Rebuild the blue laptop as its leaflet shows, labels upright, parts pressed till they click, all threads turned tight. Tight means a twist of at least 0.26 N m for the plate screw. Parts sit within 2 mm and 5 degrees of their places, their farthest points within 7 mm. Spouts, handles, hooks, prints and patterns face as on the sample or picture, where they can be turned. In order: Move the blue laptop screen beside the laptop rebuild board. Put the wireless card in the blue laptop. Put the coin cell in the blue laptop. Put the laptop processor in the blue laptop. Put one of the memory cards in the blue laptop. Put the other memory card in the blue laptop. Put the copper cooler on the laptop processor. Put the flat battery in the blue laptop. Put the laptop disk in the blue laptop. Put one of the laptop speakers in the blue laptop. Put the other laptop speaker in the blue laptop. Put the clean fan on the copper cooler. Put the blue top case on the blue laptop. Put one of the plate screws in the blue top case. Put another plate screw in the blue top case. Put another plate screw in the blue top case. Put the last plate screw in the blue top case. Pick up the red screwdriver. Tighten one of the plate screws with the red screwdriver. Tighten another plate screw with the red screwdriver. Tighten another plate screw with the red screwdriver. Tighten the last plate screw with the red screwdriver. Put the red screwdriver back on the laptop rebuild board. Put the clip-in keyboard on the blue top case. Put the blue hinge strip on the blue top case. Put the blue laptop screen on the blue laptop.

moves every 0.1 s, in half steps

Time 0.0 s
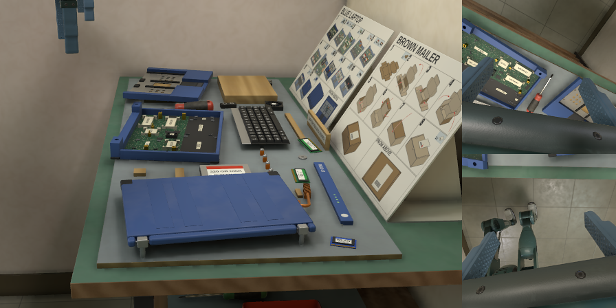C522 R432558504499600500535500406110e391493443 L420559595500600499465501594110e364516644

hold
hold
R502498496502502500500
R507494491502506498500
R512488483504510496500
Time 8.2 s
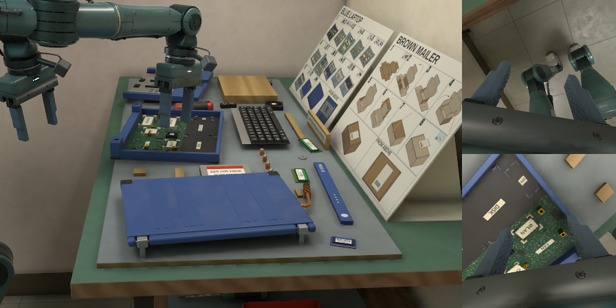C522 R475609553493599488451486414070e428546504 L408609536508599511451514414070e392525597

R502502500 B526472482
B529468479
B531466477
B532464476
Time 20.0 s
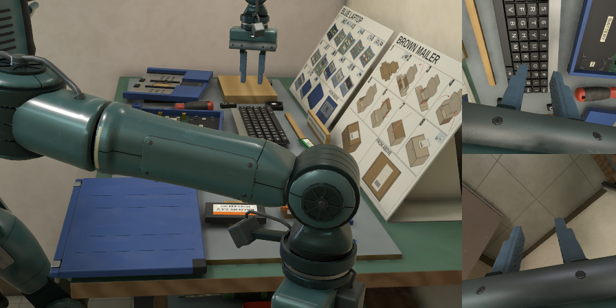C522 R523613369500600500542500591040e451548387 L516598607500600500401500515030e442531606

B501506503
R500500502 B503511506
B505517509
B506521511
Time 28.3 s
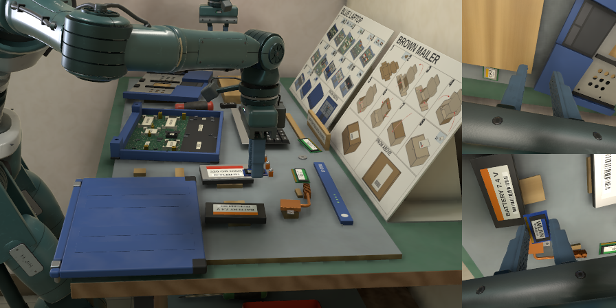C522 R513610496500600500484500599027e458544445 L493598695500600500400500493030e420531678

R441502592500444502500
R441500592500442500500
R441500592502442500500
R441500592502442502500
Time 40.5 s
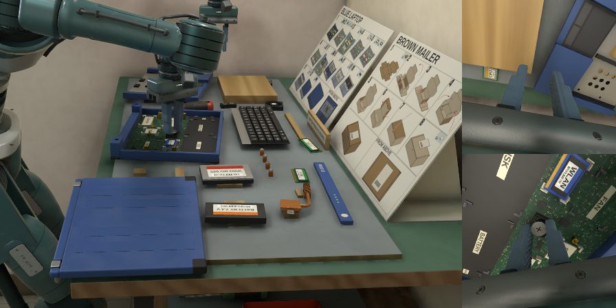C522 R469622578499600500425499434018e488556505 L493598695500600500400500493030e420531678

R496506496
hold
R500504498
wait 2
R500502498500500500510
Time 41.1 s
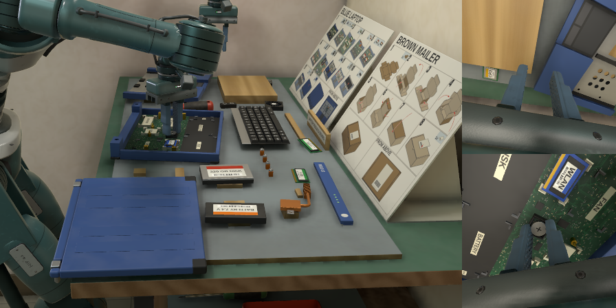C522 R469623577499600500425499434018e487556505 L493598695500600500400500493030e420531678

R498500500500500500509
hold
hold
R500498500
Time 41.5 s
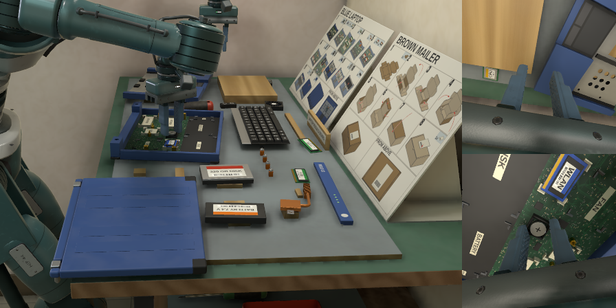C522 R469623577499600500425499434027e487556505 L493598695500600500400500493030e420531678

R500496500
R502494500
R500494500
R500496500
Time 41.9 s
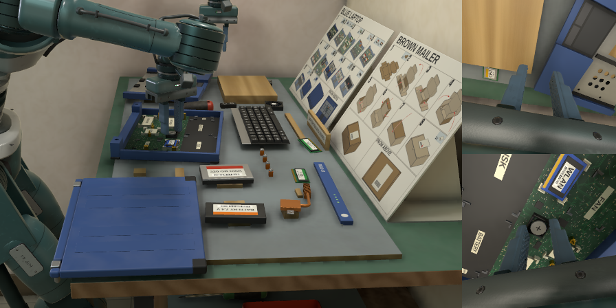C522 R469622577499600500425499434027e488556505 L493598695500600500400500493030e420531678

hold
hold
R502500500500500500482
R502500500500500498500
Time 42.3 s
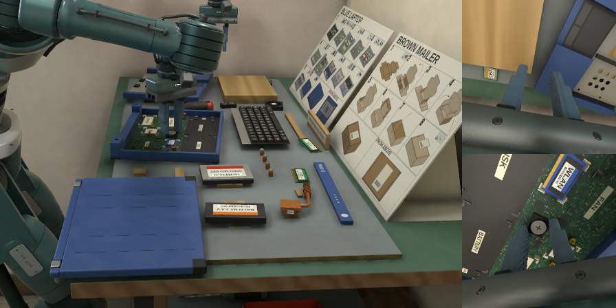C522 R469621577499600500425499434022e488556505 L493598695500600500400500493030e420531678

hold
hold
R500502500
R500504500
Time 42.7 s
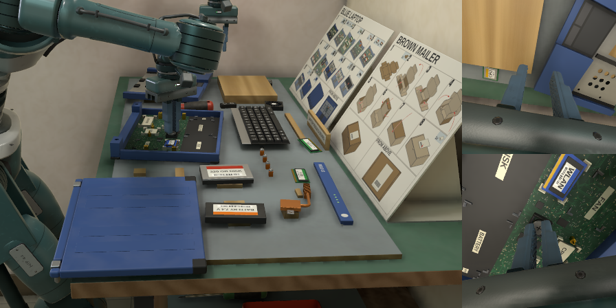C522 R469622577500600501425500434008e488556505 L493598695500600500400500493030e420531678

R500508500
R500512500
R500516500
R500522500
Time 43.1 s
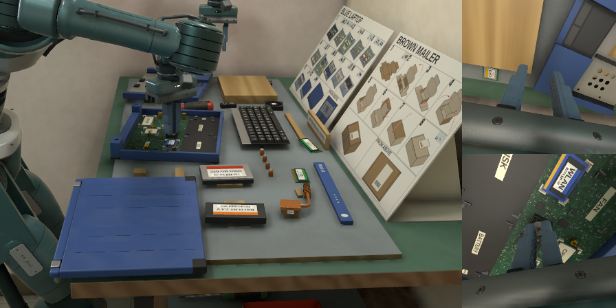C522 R469622577500600501425501434008e487556505 L493598694500600500400500493030e420531678

R498528500
R498534500
hold
hold
R498516498 L482508500500496500517
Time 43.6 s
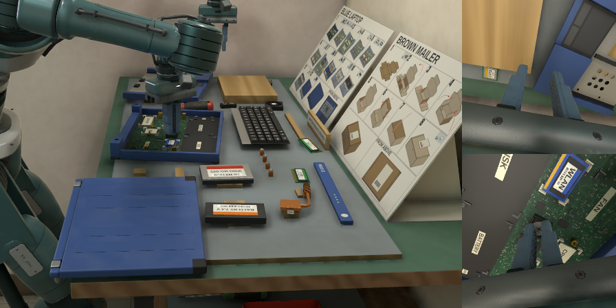C522 R469622577501600501425501434008e487556505 L492598694501600500400501493030e420531678

R498496498 L458512497500490500500
R498472498 L432516496500480500500
R500446498 L417518491500472500500
R512426485 L404522491500468500500
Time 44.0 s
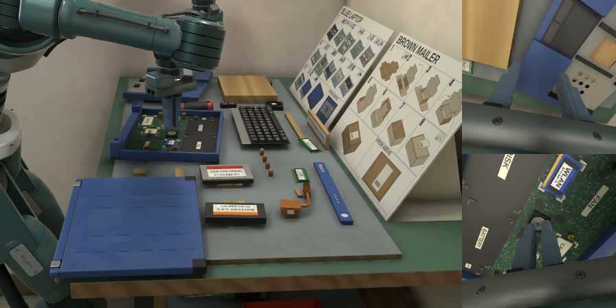C522 R469617577500600501425500434008e488553504 L480601693501600500402501480047e406530686

R526422469 L402524491498466500500
R546440447 L404524491498466500500
R564468429 L413522490500472500500
R574486418 L432518492500480500500
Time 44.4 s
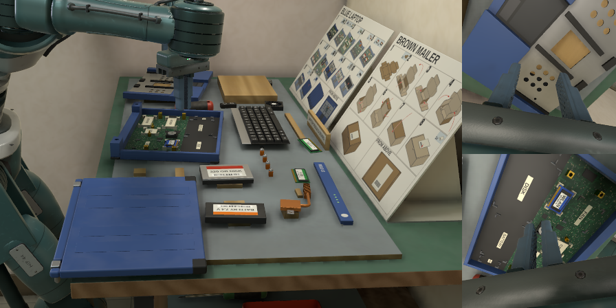C522 R478604567500600501425500434008e487546491 L459606691502600500409502458047e386532692

R576492416 L452512495500488502500
R574494416 L474506497500494502500
R574494418
R574494418
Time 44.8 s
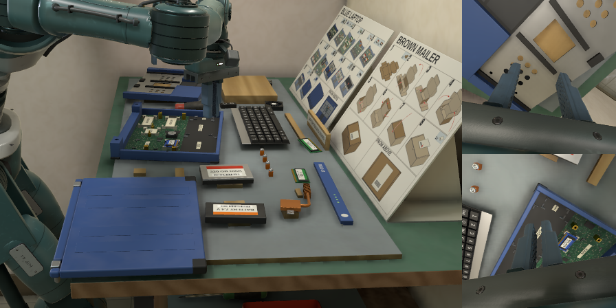C522 R494603549500600501425500434008e482545474 L453608690501600500412501452047e380533693

R569494423e474486449
R555494440
R539494458
R521498478 L500502500
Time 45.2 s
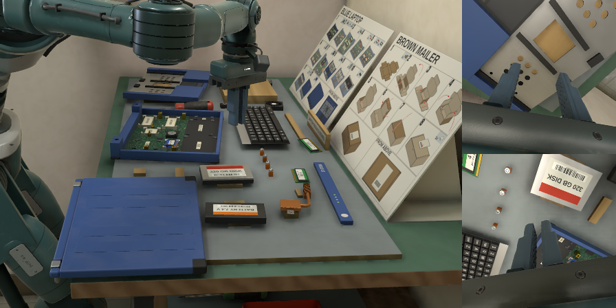C522 R507601536500600501425500434008e477543466 L453608690501600500412501452047e380533693

R505500492
hold
hold
B500500499
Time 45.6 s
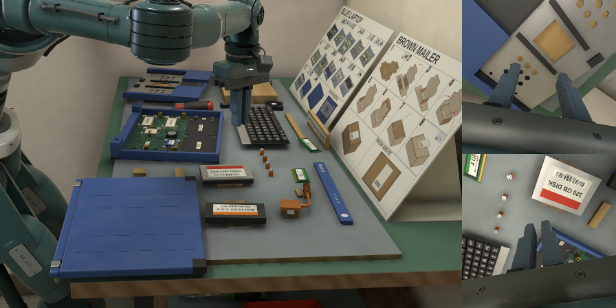C522 R507601535500600500425500434008e477543466 L453608690501600500412501452047e380533693

B500502492
B500506478
B500511463
B500516449
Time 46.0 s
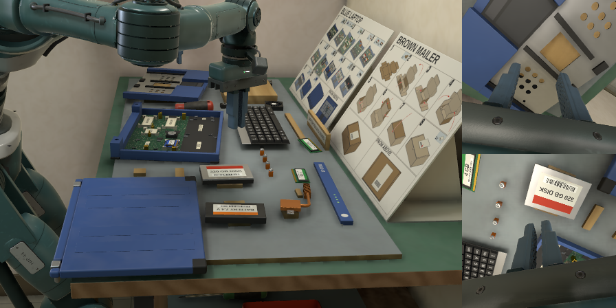C522 R505601529500600500421500438008e471543462 L460608688501600500409501458047e388533695

B500519439
B501521431
B501521428
B501521428
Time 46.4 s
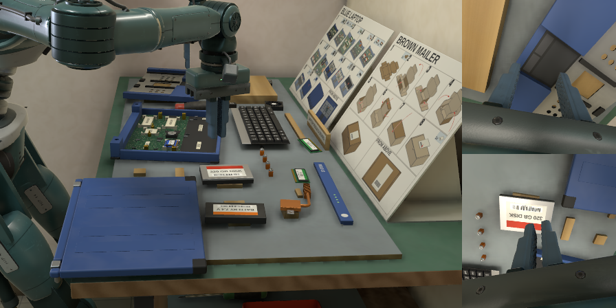C522 R495601514500600500411500455008e448543455 L482608678501600500403501476047e412533700

B501520433
B501518442
B500514453
B500510466
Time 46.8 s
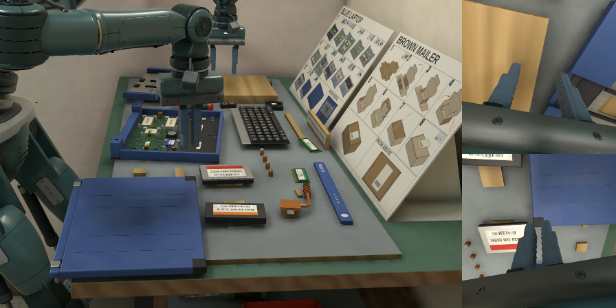C522 R484601502500600500404500471008e427543452 L500608666501600500400501494047e435533699

B500505481
hold
hold
hold
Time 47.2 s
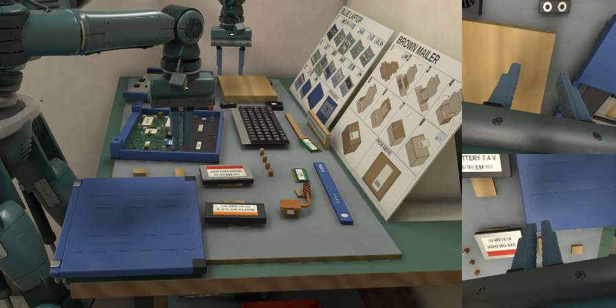C522 R481601500500600501403500475008e423543452 L503608663501600500400501497047e439533699

hold
hold
L505500525
L510500553
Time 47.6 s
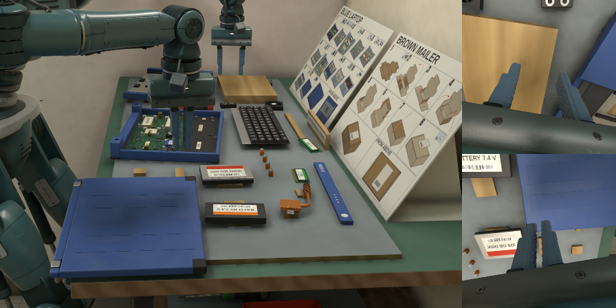C522 R481601500500600501403500475008e423543452 L504608667501600500400501497047e439533699

L517500580
L521500599
L522500607500498500500
L522500611
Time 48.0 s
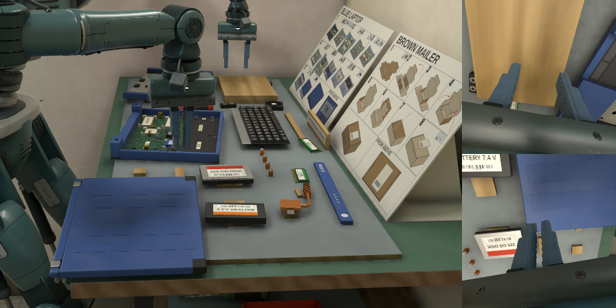C522 R481601500500600500403500475008e423543452 L508608688501600499400501496047e436535701

L524500611
L524502609e521496488
L524506605500498500500e532498481
L523512597
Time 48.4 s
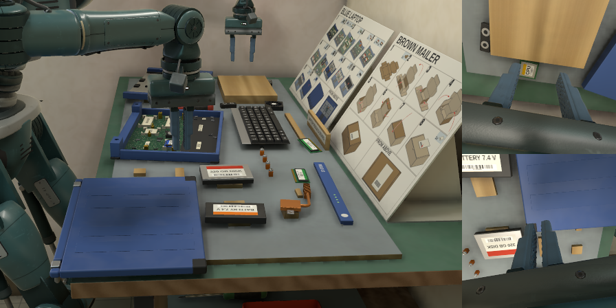C522 R481602500500600500403500475008e423543452 L512609711500600499400500495047e439536699

L513528566
L507538529
L503528508
hold
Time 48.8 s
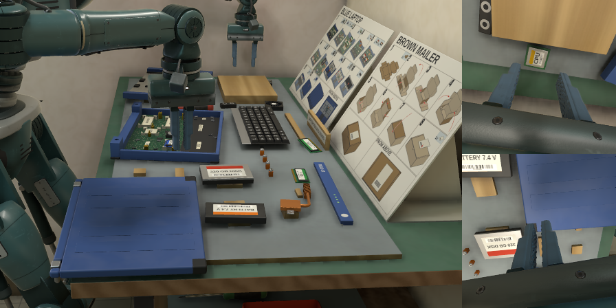C522 R481601500500600500403500475008e423543452 L513615718500600499400500496047e445539695

hold
hold
L500512498
L503524494
L505534494502500500500
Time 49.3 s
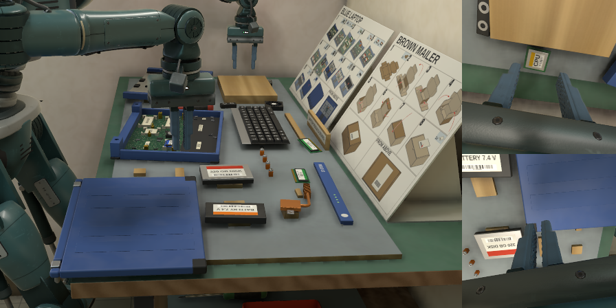C522 R481601500500600500403500475008e423543452 L514617717501600499400501495047e445540695

L505536494
L504534496
L502530498
L502522500
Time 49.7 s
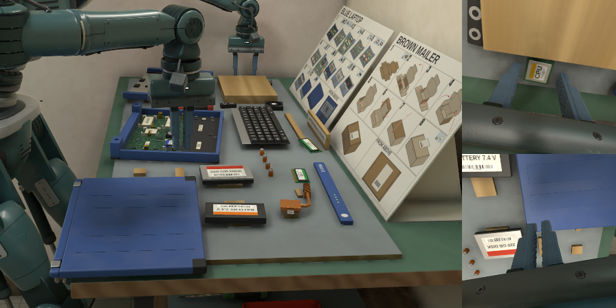C522 R481601500500600500403500475008e423543452 L514624717500600500400500495047e448543693

L500516500
hold
hold
L500502500500500500475
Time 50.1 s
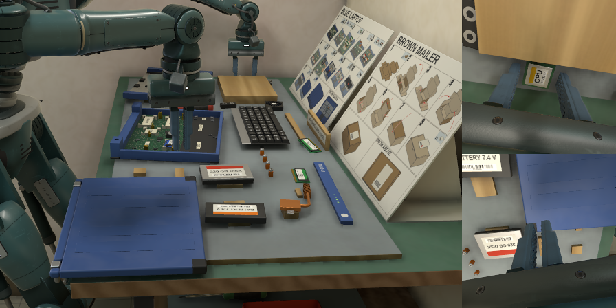C522 R481601500500600500403500475008e423543452 L514626717500600500400500496047e448544693

hold
hold
hold
hold
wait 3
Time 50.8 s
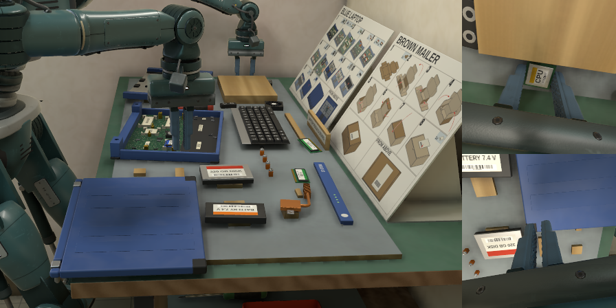C522 R481601500500600500403500475008e423543452 L514626717500600500400500496034e448545692

L502476500
L500448498500502500500
L492422485500514500500
L482418464500528500500
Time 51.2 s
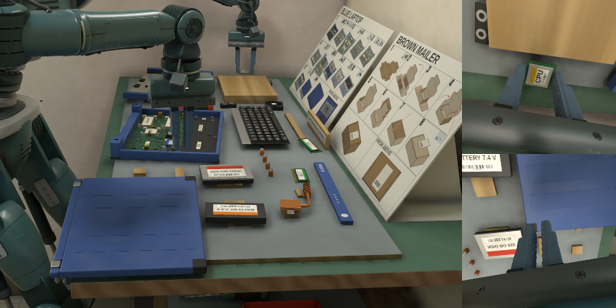C522 R481601500500600500403500475008e423543452 L514617715500600500400500500034e445540695

L471442434500542500500
L460476411500552502500
L453494398500558502500
L451500396500564502500
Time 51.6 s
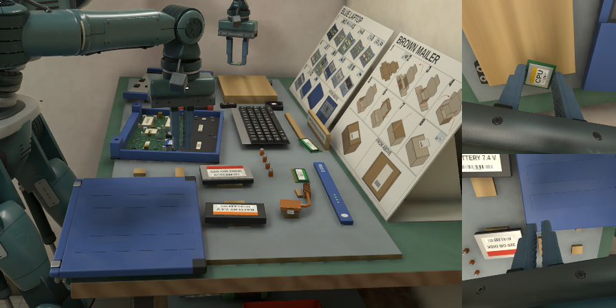C522 R481601500500600500403500475008e423543452 L507609698501600501406500535034e434537702

L453502396498568500500e475498511
L453502396498570502500e485496506
L453502396500574502500e496496502
L453502400500574502500
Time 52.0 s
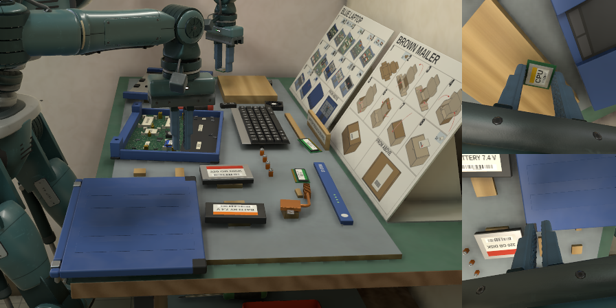C522 R481601500500600500403500475008e423543452 L498609678501600501431500572034e430536704

L457500403500574500500
L456502405500574502500
L456502405500574502500
L458500405498574502500
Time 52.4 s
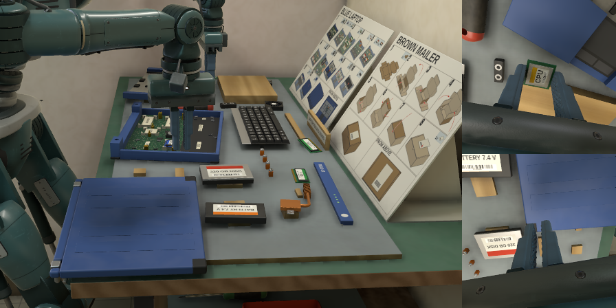C522 R481601500500600500403500475008e423543452 L488609655501600501486499599034e433536702

L458500405498574500500e539486478
L458500407500574500500e548482471
L456500405500574500500e557482460
L457502403500574502500
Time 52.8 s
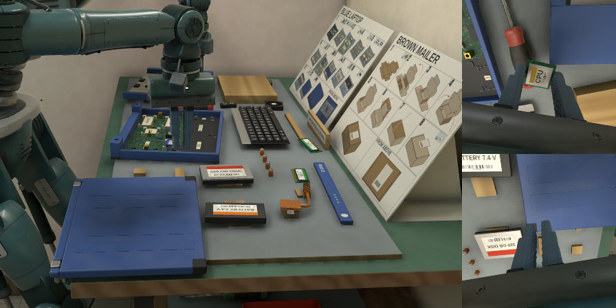C522 R481601500500600500403500475008e423542452 L479609634501600500541499591034e443532696

L457500403500574502500
L455500400500572500500
L455500398498570500500
L453500396500568502500e570486411
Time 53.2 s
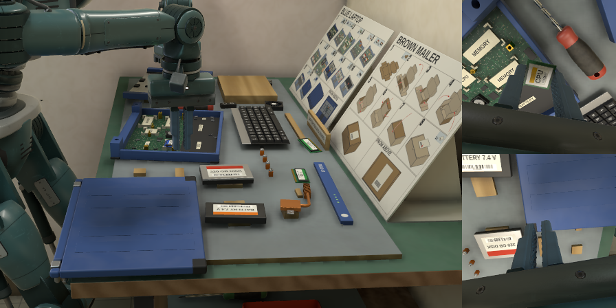C522 R481601500500600500403500475008e423542452 L470609612501600500582499557034e458530682

L453500396500564502500e568486399
L453502398500560500500e560492394
L458516405498554500500e550506397
L465534420498546500500e537520402
